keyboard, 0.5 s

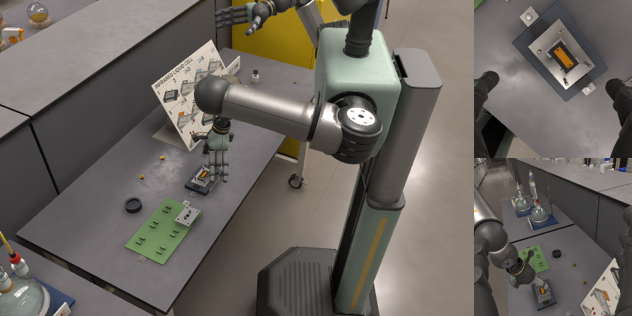R -9 651 1375, -72 7 -69, -69 5 72, 126, tips 0 -75 145, 23 74 147, 0 74 147, -23 74 147. L -92 1041 1116, -26 96 -6, -31 -2 95, 109, tips 0 64 146, 23 -101 131, 0 -62 147, -23 -102 129. Base. Camera 1146, 0 67 74, 100 0 0

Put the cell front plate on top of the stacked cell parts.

L> a17 f3 s42 i3 q9 l3 x30 thumb 0 -9 0 middle 0 14 1
